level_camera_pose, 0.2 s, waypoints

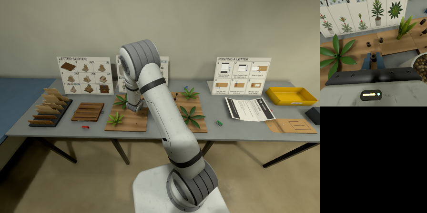R -125 676 631, 9 68 73, 99 0 -13, 15. Base. Camera 739, 0 75 66, 100 0 0
R469669408509568573599500487015 B500500500

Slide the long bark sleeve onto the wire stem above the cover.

R474649398514568572598500481000 B501500500
